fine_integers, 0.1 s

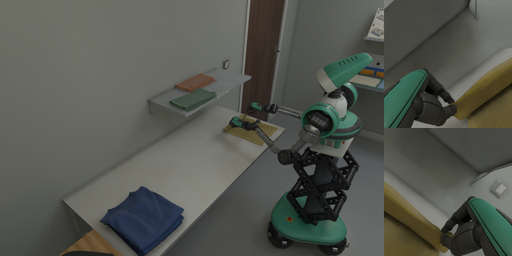R 670 -140 75, 64 8 -76, 75 11 65, 0, tips 12 33 124, 17 48 125, 6 45 63, -10 43 56, -22 42 51. L 659 117 79, 65 -8 -75, -75 9 -66, 0, tips 16 -36 124, 17 -50 125, 6 -45 63, -10 -43 56, -22 -42 51. Base. Camera -263 1669 1170, 55 -65 -53, -77 -64 -2
66959,-13964,7543,16969,19452,7076,0,1216,3334,12412,1743,4815,12467,642,4484,6251,-1004,4300,5600,-2161,4157,5105,65860,11741,7862,-17116,19219,-7261,0,1567,-3584,12449,1706,-5025,12532,649,-4496,6294,-1003,-4317,5575,-2206,-4209,5078,0,0,0

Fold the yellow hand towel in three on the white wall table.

65519,-14068,6409,17037,19474,6987,0,1795,5919,11412,2240,2254,11109,642,4485,6241,-1017,4328,5574,-2106,4112,5159,64287,11691,6707,-17202,19301,-7069,40,1765,-6175,11348,2208,-2359,11109,650,-4473,6306,-1017,-4341,5569,-2171,-4210,5069,-4,1,0
